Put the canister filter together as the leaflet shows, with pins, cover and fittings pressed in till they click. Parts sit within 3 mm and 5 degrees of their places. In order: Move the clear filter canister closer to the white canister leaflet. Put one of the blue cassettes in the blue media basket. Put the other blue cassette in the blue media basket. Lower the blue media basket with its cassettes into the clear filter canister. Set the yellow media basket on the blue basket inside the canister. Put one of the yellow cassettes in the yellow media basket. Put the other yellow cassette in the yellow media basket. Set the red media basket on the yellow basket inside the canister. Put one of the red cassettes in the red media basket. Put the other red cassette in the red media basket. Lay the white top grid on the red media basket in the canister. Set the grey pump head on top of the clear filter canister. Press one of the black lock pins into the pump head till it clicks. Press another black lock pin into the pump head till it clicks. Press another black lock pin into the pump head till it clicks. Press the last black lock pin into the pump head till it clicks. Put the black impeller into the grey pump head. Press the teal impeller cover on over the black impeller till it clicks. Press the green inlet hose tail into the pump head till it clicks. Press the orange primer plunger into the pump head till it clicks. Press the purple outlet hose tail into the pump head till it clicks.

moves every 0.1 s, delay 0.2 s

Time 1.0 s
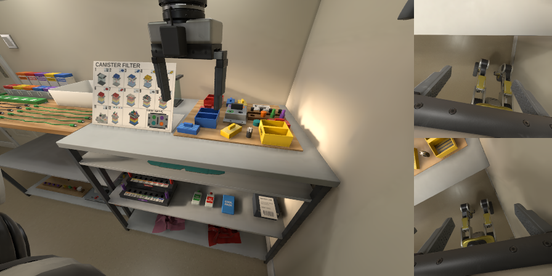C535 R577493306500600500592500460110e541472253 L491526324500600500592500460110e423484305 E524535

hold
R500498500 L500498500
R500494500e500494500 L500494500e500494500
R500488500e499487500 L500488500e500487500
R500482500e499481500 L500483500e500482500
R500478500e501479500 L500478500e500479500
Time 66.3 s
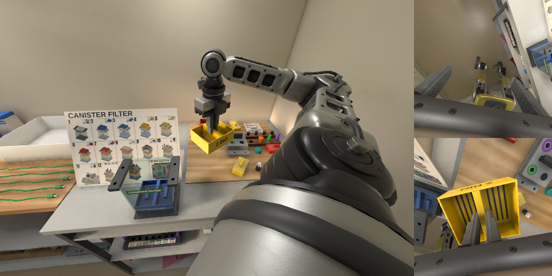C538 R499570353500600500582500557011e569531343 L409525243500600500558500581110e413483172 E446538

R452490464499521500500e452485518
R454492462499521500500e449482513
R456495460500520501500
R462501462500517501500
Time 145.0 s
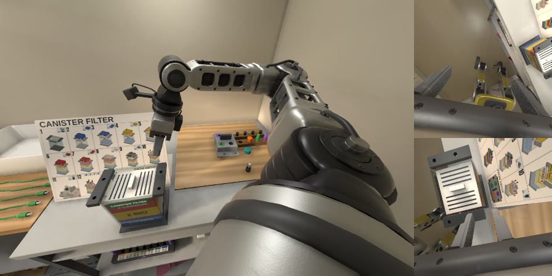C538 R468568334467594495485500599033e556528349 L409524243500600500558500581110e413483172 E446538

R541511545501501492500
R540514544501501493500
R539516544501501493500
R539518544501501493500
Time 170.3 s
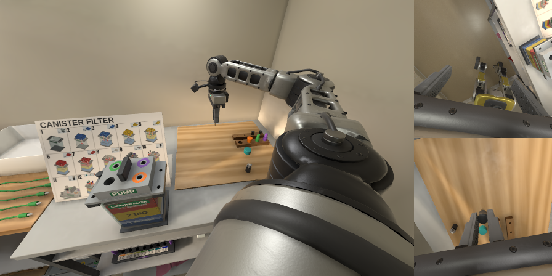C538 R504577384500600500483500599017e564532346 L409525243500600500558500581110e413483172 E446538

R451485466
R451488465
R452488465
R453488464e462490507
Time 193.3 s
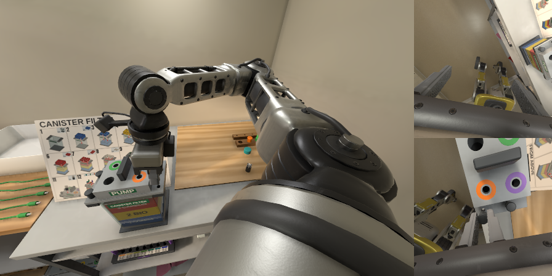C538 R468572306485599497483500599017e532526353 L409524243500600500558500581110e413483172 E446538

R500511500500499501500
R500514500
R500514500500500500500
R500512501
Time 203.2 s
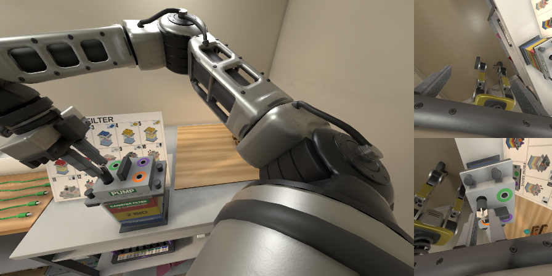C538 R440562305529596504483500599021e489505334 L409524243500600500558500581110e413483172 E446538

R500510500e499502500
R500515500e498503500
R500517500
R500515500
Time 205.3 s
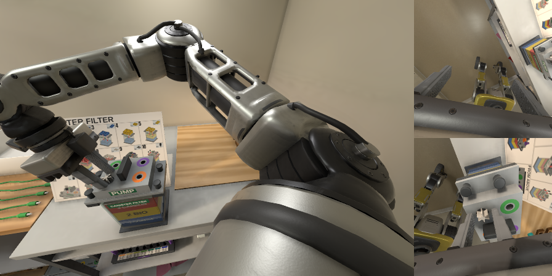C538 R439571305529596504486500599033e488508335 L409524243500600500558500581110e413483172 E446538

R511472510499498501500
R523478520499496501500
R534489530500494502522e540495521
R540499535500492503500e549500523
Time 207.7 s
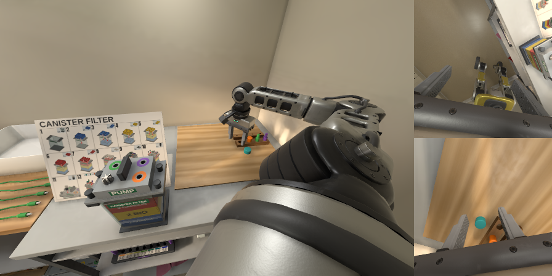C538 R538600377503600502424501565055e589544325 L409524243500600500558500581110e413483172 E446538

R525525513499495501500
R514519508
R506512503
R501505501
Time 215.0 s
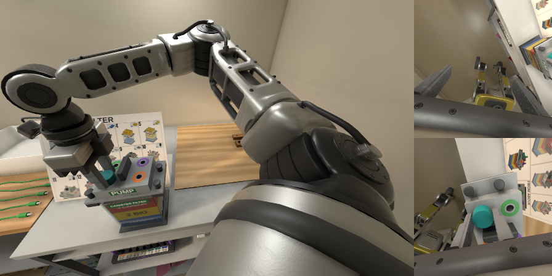C538 R439571305500600500483500599038e500508343 L409525243500600500558500581110e413483172 E446538

hold
R500498500
R500494500
R500487501e503492498
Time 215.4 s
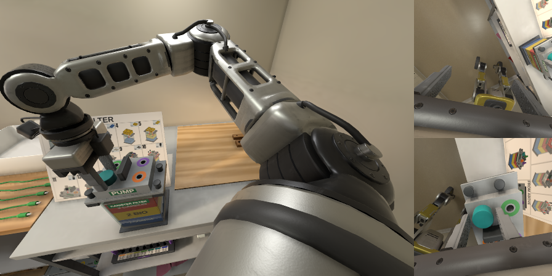C538 R439571305500600500483500599047e500508343 L409524243500600500558500581110e413483172 E446538

R503479504e508489499
R509475509e514490502
R520480520e527495509
R530488530500500500486e539502514
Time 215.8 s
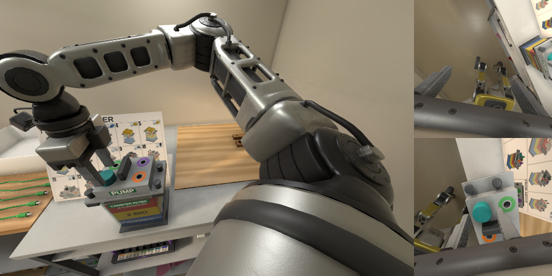C538 R440564307500600500483500599047e504504343 L409524243500600500558500581110e413483172 E446538

R538497537e548509516
R542503540500500500500e552514514
R543507540e553518511
R543510539e551519506
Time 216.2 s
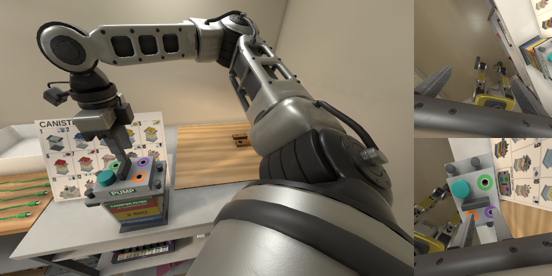C538 R454560320500600500483500599033e524507349 L409524243500600500558500581110e413483172 E446538

R543512538
R544513537
R545513537
R545514536
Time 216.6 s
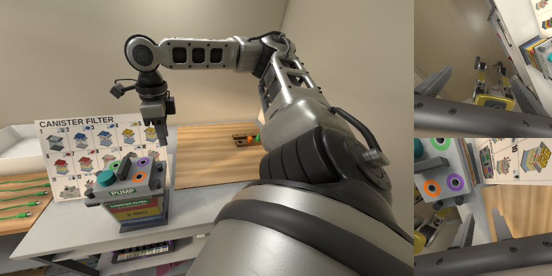C538 R473565338499600499483500599033e547517350 L409524243500600500558500581110e413483172 E446538

R545514535
R546514535
R546514534
R546515533
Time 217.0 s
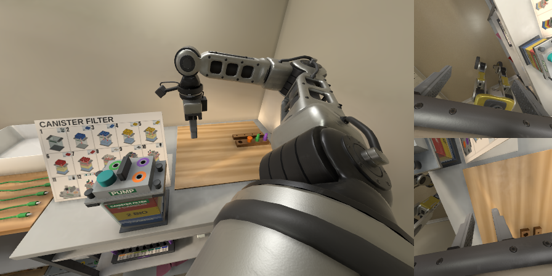C538 R494571354500600499483501599033e567529345 L409524243500600500558500581110e413483172 E446538

R547515533
R547515533e522519481
R547516532
R547517531
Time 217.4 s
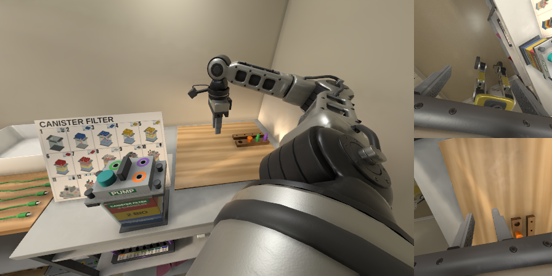C538 R515577368500600499483501599033e579538336 L409524243500600500558500581110e413483172 E446538

R547517530
R547517530e508507491
R547517531e505508493
R547519531
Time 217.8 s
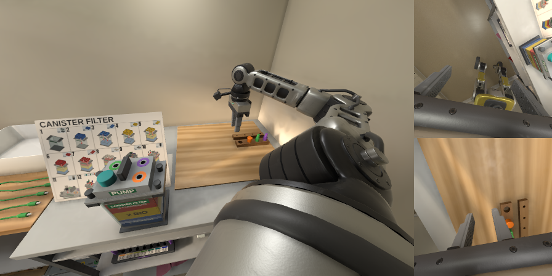C538 R536585382500600499483501599033e585542330 L409524243500600500558500581110e413483172 E446538

R546521530
R545522528
R539522525
R531522520
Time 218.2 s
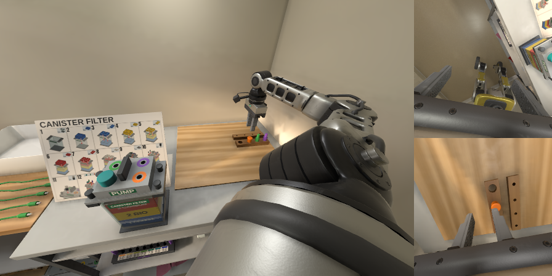C538 R557594395500600499483501599033e585543330 L409525243500600500558500581110e413483172 E446538

R519518513
R508512507
R502506504
hold
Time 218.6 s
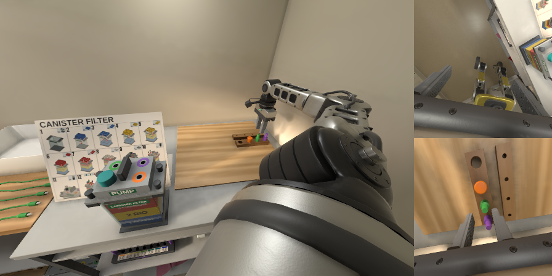C538 R569603402500600499483501599033e583541332 L409525243500600500558500581110e413483172 E446538

hold
hold
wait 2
R499500499
hold
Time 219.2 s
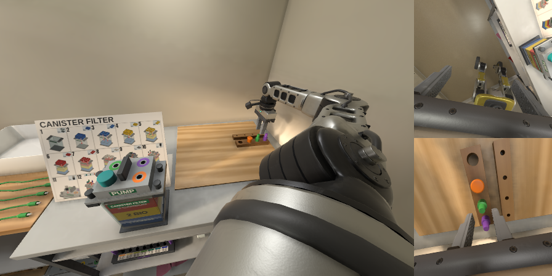C538 R569604403500600500483500599033e583541332 L409525243500600500558500581110e413483172 E446538

hold
hold
R500505500
R500510500
R500515500e498503502
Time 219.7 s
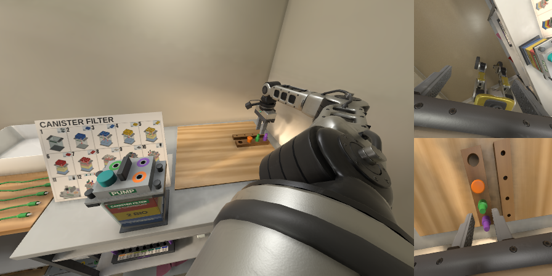C538 R569604402500600500483500599033e583541332 L409525243500600500558500581110e413483172 E446538

R500519499e498504502
R500516499
R500511500500500500467
R500506500
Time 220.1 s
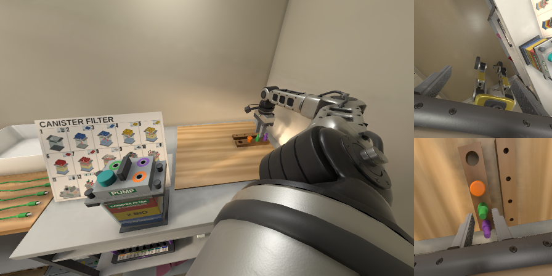C538 R569611402500600499483501599033e582542333 L409524243500600500558500581110e413483172 E446538

hold
hold
R500500500
R500494500
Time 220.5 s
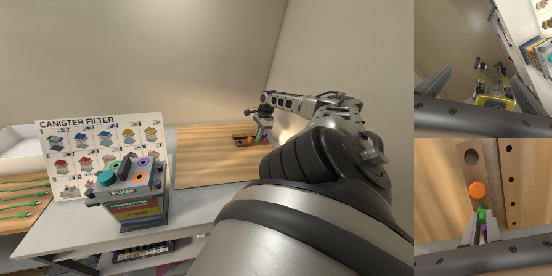C538 R569613402500600500483500599012e581542333 L409524243500600500558500581110e413483172 E446538

R499486500
R496473498
R490463496
R475461491
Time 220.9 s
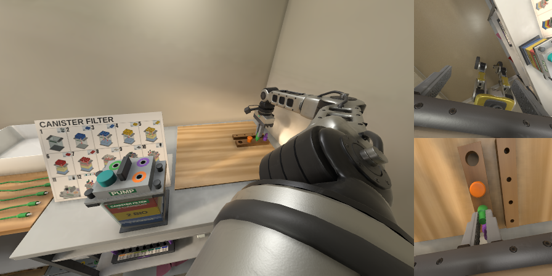C538 R568606402500600500483500599012e583542332 L409524243500600500558500581110e413483172 E446538

R461463486
R453468482e498500502
R449473480e494501506
R446477479
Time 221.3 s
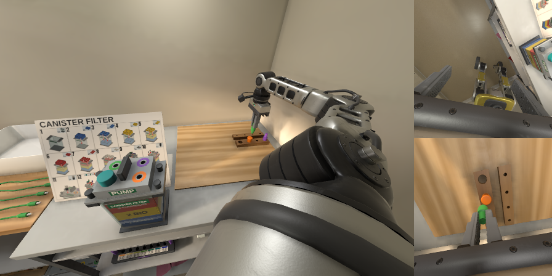C538 R553590396501600500483500599012e584541331 L409524243500600500558500581110e413483172 E446538

R445480478
R445482477
R445483476
R446484475
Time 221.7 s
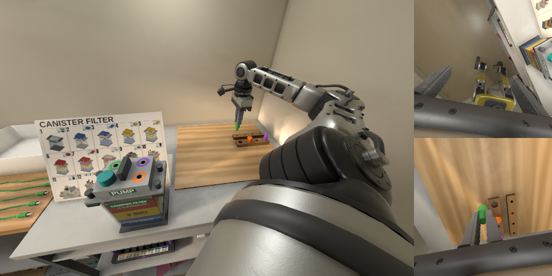C538 R529581386501600500483500599012e579538336 L409524243500600500558500581110e413483172 E446538

R446485474
R446486473
R446487472
R447487471
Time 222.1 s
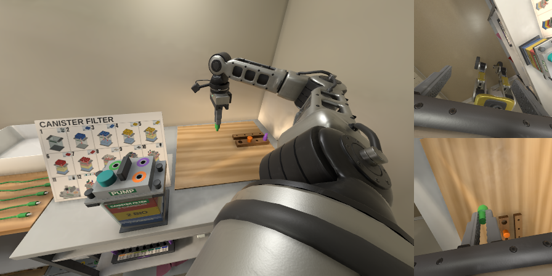C538 R505574375501600500483500599012e569531343 L409524243500600500558500581110e413483172 E446538

R448487469e465476513
R449487467
R450487467
R452489464
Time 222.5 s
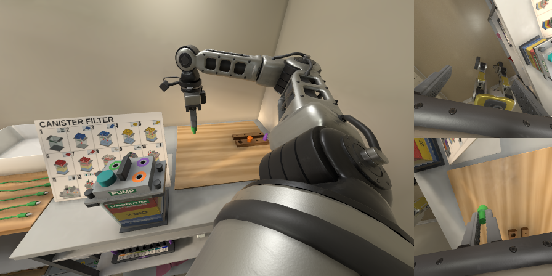C538 R482568361501600500483500599012e552521350 L409524243500600500558500581110e413483172 E446538

R453489463
R454489461e455481499
R455489459e454480495
R457490457e453483492
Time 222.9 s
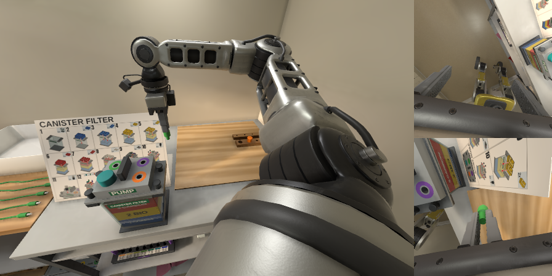C538 R461563344501600500483500599012e532512351 L409524243500600500558500581110e413483172 E446538

R459492456e454486489
R464495459e458489487
R470498464e465492487
R480502474
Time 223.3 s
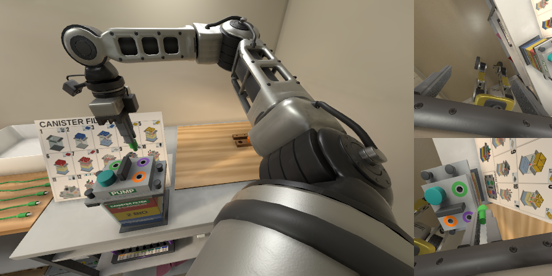C538 R443560325501600500483500599012e512506346 L409524243500600500558500581110e413483172 E446538

R490504485
R496503495
R499501499
hold
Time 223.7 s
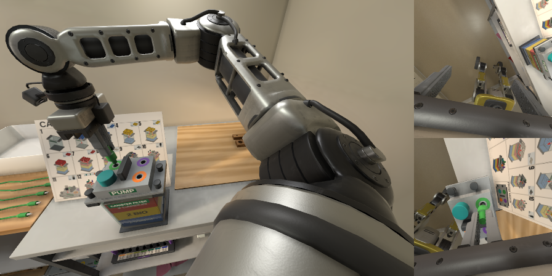C538 R437561317500600500483500599012e505505343 L409524243500600500558500581110e413483172 E446538

hold
R500501501
R500503501
R500507501
R500511500
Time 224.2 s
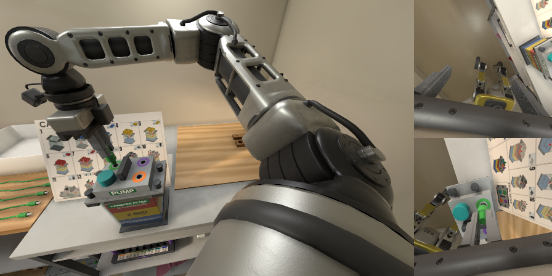C538 R437561317500600500483501599012e505505343 L409524243500600500558500581110e413483172 E446538

R500513500
R500513500
R500511500
R500510500
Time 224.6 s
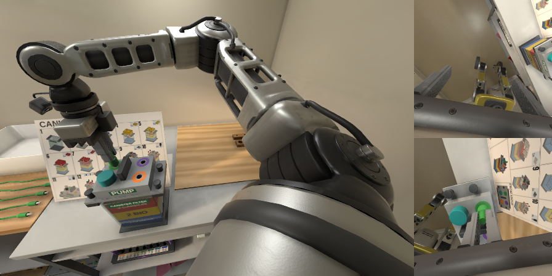C538 R437567318500600500483500599012e504508344 L409524243500600500558500581110e413483172 E446538

R500514500
R500518500
hold
R501519500
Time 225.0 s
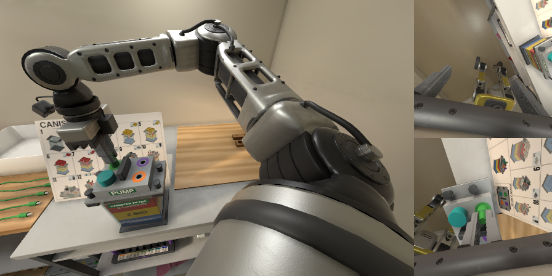C538 R436567318499600500483500599012e504508345 L409524243500600500558500581110e413483173 E446538

hold
hold
R501521501
R501522501
R500522500
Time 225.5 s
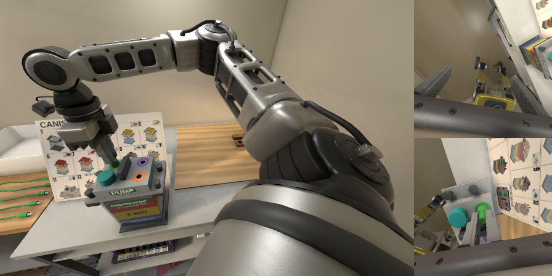C538 R437567318498600500483499599012e504508345 L409524243500600500558500581110e413483173 E446538

hold
hold
R500511500e498500499
R500503500499500498511
R500501500
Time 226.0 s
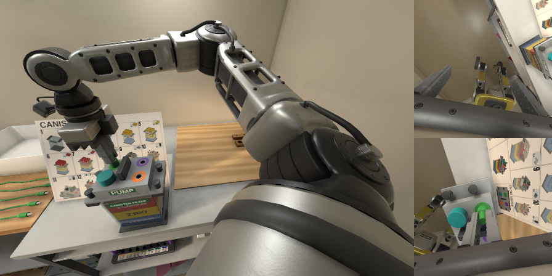C538 R437567318499600500483500599012e504508345 L409524243500600500558500581110e413483173 E446538

R500499500
hold
R500498500
R500493500
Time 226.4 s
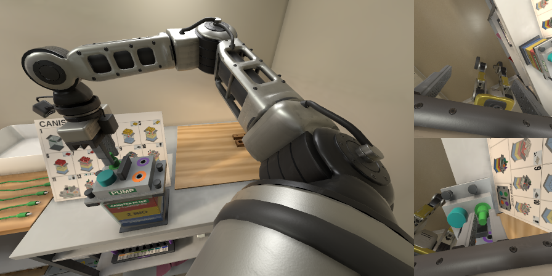C538 R437567318500600500483500599023e504507344 L409524243500600500558500581110e413483172 E446538

R500486500
R500476501
R503471503
R513475512
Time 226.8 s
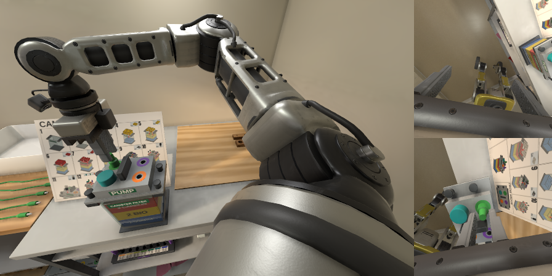C538 R437561318500600500483500599023e505505343 L409524243500600500558500581110e413483172 E446538

R525483523500500500521e528496508
R537493532e541502512
R544502537e548510513
R547509538e551517512
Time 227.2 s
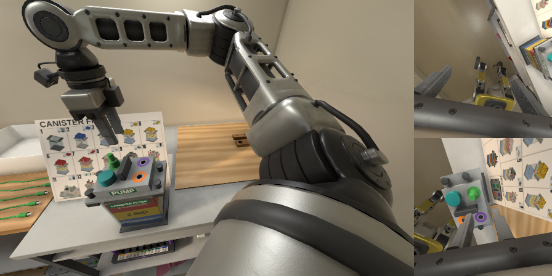C538 R447553327500600500483500599044e517504347 L409524243500600500558500581110e413483172 E446538

R548513536e551519508
R549515535
R549517534
R548519533
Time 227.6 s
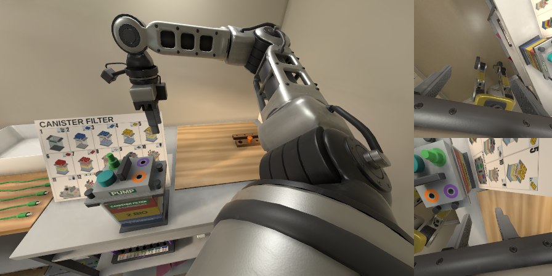C538 R469558343499600499483501599044e540512350 L409524243500600500558500581110e413483172 E446538

R548520533
R548520532
R548521531
R548522531
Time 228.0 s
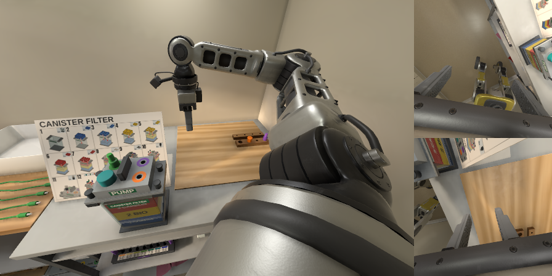C538 R490566358499600499483501599044e560525347 L409524243500600500558500581110e413483172 E446538

R548523531
R547523531
R547524530
R547525530e519517483
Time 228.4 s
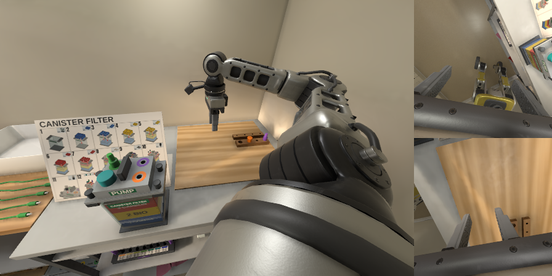C538 R511577372500600499483501599044e575534340 L409524243500600500558500581110e413483172 E446538

R547525530
R546526530
R547527529
R546528529
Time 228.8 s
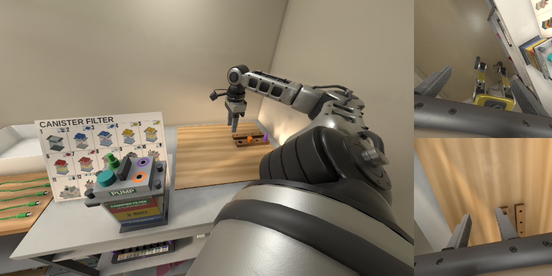C538 R532588385500600499483501599044e582540333 L409524243500600500558500581110e413483172 E446538

R544530528e501505498
R539530525e498503501
R532527521
R520521513
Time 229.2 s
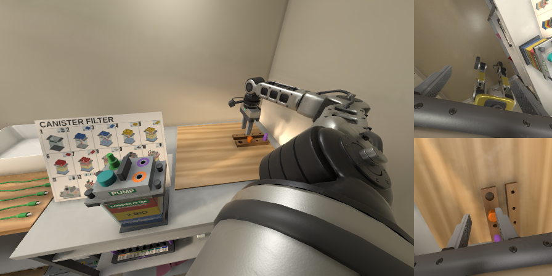C538 R552601397500600499483501599044e582541332 L409524243500600500558500581110e413483172 E446538

R509514507
R502507503
R500502501
hold
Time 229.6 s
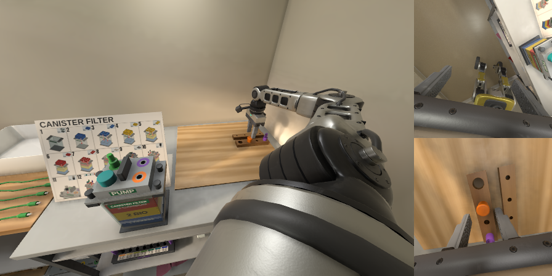C538 R558608401500600499483501599044e581540334 L409525243500600500558500581110e413483172 E446538

hold
R500504500
R500509500
R499514499
R499517499
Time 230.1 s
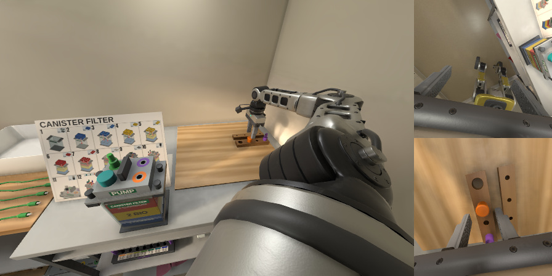C538 R558609401500600500483500599044e581540334 L409525243500600500558500581110e413483172 E446538

R500515500e496493505
R500511500501500500471
hold
hold
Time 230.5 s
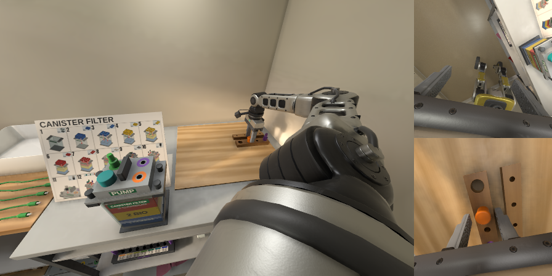C538 R558616401500600500483500599044e579538336 L409524243500600500558500581110e413483172 E446538

hold
hold
R500494500
R499486500
R497474499
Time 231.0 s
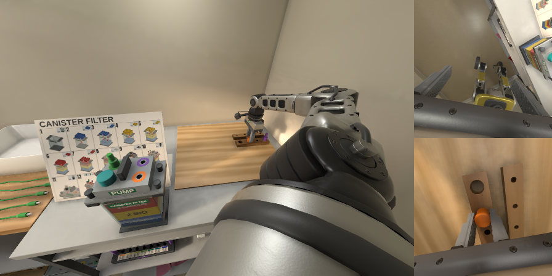C538 R557616400500600500483500599025e580538335 L409524243500600500558500581110e413483172 E446538

R493465495
R481461488
R468461480
R460465475
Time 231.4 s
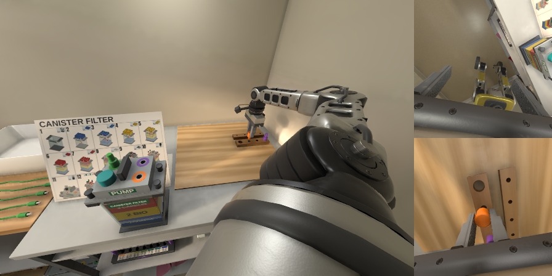C538 R555604399500600501483499599025e583539332 L409524243500600500558500581110e413483172 E446538

R458471472
R456475469
R454478467
R454480466
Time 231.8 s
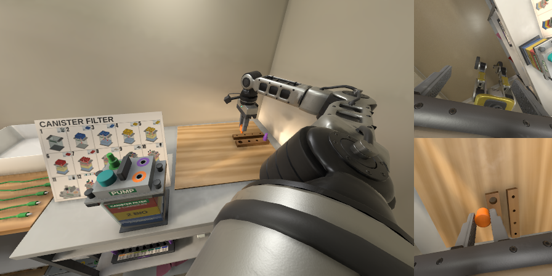C538 R538589388500600501483499599025e583538332 L409524243500600500558500581110e413483172 E446538

R454481466
R455482465
R455484463
R456485462
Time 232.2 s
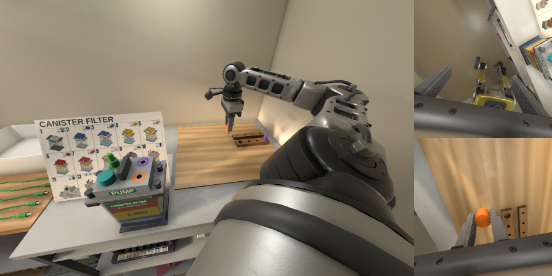C538 R518580373500600501483499599025e578535337 L409524243500600500558500581110e413483172 E446538

R457485461
R458485460
R459486460e466482516
R459487459
